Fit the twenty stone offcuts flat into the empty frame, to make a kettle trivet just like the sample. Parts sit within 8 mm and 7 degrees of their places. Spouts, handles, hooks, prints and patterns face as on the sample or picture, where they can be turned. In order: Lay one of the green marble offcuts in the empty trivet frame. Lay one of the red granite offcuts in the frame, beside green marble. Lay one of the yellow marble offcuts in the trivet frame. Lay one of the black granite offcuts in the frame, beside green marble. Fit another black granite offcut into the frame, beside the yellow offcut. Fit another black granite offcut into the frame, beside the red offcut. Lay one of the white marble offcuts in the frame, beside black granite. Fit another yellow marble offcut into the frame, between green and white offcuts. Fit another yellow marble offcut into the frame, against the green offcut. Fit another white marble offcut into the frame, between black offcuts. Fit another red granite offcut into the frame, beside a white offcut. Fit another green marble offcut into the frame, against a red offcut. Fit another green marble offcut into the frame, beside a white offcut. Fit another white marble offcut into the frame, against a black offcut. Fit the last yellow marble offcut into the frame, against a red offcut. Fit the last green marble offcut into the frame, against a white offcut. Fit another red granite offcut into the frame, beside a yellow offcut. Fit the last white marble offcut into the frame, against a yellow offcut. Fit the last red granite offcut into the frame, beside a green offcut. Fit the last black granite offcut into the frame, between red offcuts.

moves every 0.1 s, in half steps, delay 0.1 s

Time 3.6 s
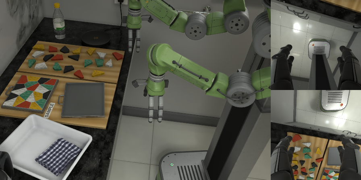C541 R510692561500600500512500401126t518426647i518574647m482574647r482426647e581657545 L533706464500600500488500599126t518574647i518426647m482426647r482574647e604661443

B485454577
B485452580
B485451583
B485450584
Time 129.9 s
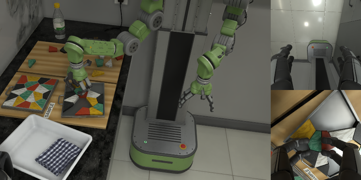C541 R449735515500600500581500442028t519477630i518521631m482521630r482477631e506695563 L589736500500600500401500511126t518574647i518426647m482426647r482574647e625692566

hold
hold
Rr500500499
Ri500501500
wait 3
R501494502t500500501
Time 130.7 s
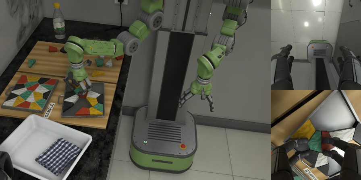C541 R449735516500600500581500442034t519475630i518525631m482525630r482476630e506695563 L589736500500600500401500511126t518574647i518426647m482426647r482574647e625692566

R502488503500502500500
R505482509500508500500
R506478515500516500500t500497500i500503500m500503500r500497500
R510478526500532500500t500493500i500507500m500507500r500493500
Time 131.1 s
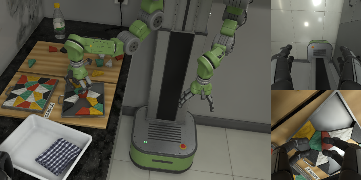C541 R450733517500600500579500438034t519475631i518525631m482525630r482475630e506694563 L589736500500600500401500511126t518574647i518426647m482426647r482574647e625692566

R514482541500546500500r500493500
R519488554500562500500
R523492565500574500500
R525496573502584499500
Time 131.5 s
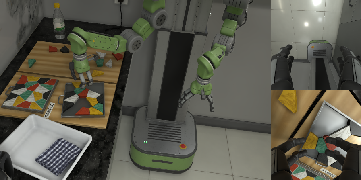C541 R453730526500600500550500413047t519468631i518531631m482531630r482469630e510694567 L589736500500600500401500511126t518574647i518426647m482426647r482574647e625692566

R527498577502590499500
R528500578500592500500
R529500580500592500500
R528500578502592499500
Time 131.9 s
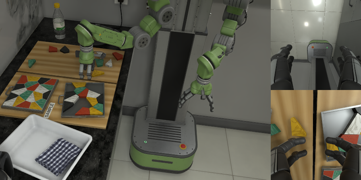C541 R458730542500600499485499401048t519468631i518532631m482532630r482468630e519695576 L589736500500600500401500511126t518574647i518426647m482426647r482574647e625692566

R526500579502592499500
R526500579502594499500
R527500577502592499500
R525500569502582499500
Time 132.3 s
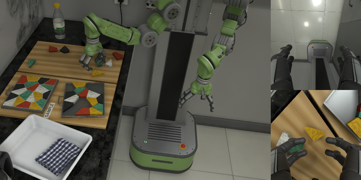C541 R464729559500600500425500434048t519468631i518532631m482532630r482468630e530695583 L589736500500600500401500511126t518574647i518426647m482426647r482574647e625692566

R522502559500570500500
R517508548500556500500
R513512539502542499500
R507514526502528499500
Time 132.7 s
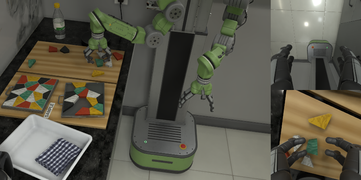C541 R468731571500600499403500477048t519468631i518532631m482532630r482468630e538696584 L589736500500600500401500511126t518574647i518426647m482426647r482574647e625692566

R505512513503516501500
R503506505
R502504503500502500500
hold
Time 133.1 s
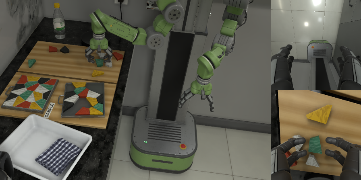C541 R469733573500600500401500488048t519468631i518532631m482532630r482468630e540698584 L589736500500600500401500511126t518574647i518426647m482426647r482574647e625692566

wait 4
R500500500
hold
hold
hold
R500496512
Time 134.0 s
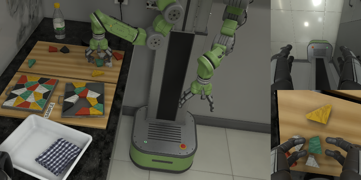C541 R469733573500600500401500488048t519468631i518532631m482532630r482468630e540698584 L589736500500600500401500511126t518574647i518426647m482426647r482574647e625692566

R499492523
R499494535
R498498542
R498502533
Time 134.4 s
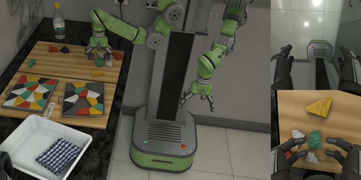C541 R468732579500600500401500488048t519468631i518532631m482532630r482468630e540697583 L589736500500600500401500511126t518574647i518426647m482426647r482574647e625692566

R497504520
R499504510
hold
hold
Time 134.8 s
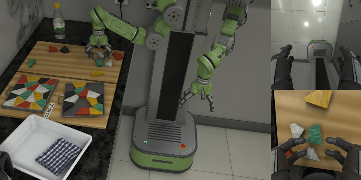C541 R468733583500600500401500488048t519468631i518532631m482532630r482468630e540698582 L589736500500600500401500511126t518574647i518426647m482426647r482574647e625692566

hold
R501500502
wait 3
R501506502
R501512502
R501516502
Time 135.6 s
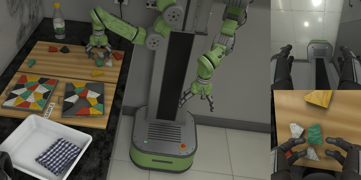C541 R468734583500600500401500488048t519468631i518532631m482532630r482468630e540698582 L589736500500600500401500511126t518574647i518426647m482426647r482574647e625692566

R501518502
R501516502
R503510501
R502506499
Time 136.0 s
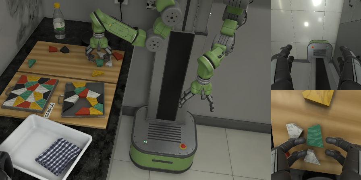C541 R468737583500600500401500488048t519468631i518532631m482532630r482468630e540701582 L589736500500600500401500511126t518574647i518426647m482426647r482574647e625692566

R502502495
R504498486
R507498480
R507500480
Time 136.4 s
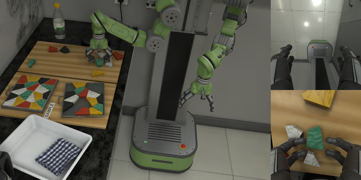C541 R468738581500600500401500488048t519468631i518532631m482532630r482468630e541701583 L589736500500600500401500511126t518574647i518426647m482426647r482574647e625692566

R505500481
R504500486
Rt500502500i500497500m500497500r500503500
R502500499t500504500i500495500m500495500r500505500
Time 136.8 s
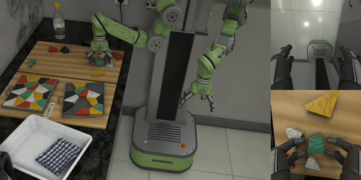C541 R469738577500600500401500488048t519468631i518532631m482532630r482468630e541702583 L589736500500600500401500511126t518574647i518426647m482426647r482574647e625692566

Rt500504500i500495500
Rt500505500i500495500m500495500r500505500
Rt500505500i500495500m500498500r500505500e507468501
Ri500495500m500501500r500499500e507468501
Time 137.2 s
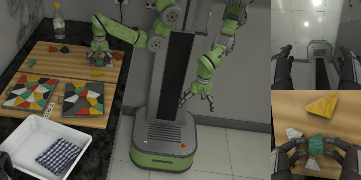C541 R469738577500600500401500488039t519472631i518527631m482528630r482472631e542702584 L589736500500600500401500511126t518574647i518426647m482426647r482574647e625692566

Rt500503500i500495500r500499500e507468501
Rt500502500i500495500r500499500e507468501
Rt500502500i500495500
Rt500502500i500501500e507468501
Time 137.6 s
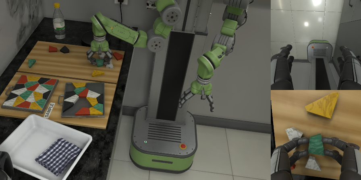C541 R469738577500600500401500488029t519477631i518522631m482528631r482472631e542702584 L589736500500600500401500511126t518574647i518426647m482426647r482574647e625692566

Rt500498500i500499500m500499500r500501500e507468501
Rt500501499i500496498m500495499r500505499
R501498502t500501498i500493497m500494498r500506498
R501494502t500503498m500494498r500506497
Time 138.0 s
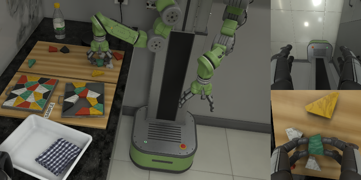C541 R469738577500600500401500488028t519477631i518520631m482527630r482472631e542702583 L589736500500600500401500511126t518574647i518426647m482426647r482574647e625692566

R500490500r500506498
R500484500t500503499i500495498
R500478500
R495474496500494500500
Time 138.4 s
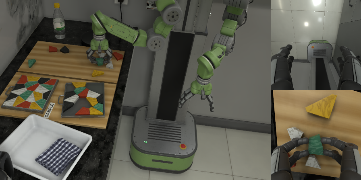C541 R469736577500600500401500488027t519476630i518519630m482527630r482473630e541701583 L589736500500600500401500511126t518574647i518426647m482426647r482574647e625692566

R489472488500484500500
R482474476500468500500
R473478465500456500500
R462484448500440500500
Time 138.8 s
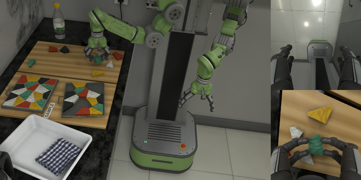C541 R466730573500600500404500472027t519476630i518519630m482527630r482473630e538696584 L589736500500600500401500511126t518574647i518426647m482426647r482574647e625692566

R457490435500426500500
R457494423498416501500
R459496415498412501500
R462498411498408501500
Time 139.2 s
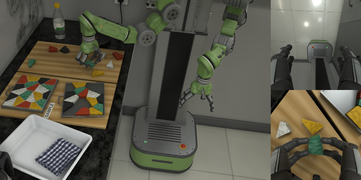C541 R457729558500600500434501425027t519476630i518519630m482527630r482473630e527693582 L589736500500600500401500511126t518574647i518426647m482426647r482574647e625692566

R468498410498408501500
R474498409498408501500
R479496406498408501500
R486496405498408501500
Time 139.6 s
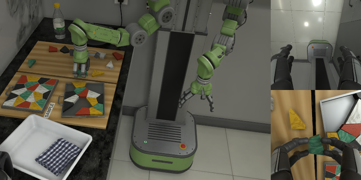C541 R450729538501600501497501400027t519476630i518519630m482527630r482473630e515690575 L589736500500600500401500511126t518574647i518426647m482426647r482574647e625692566

R490498405498408501500
R497498405497408502500
R505498406497410502500
R511498414498418501500
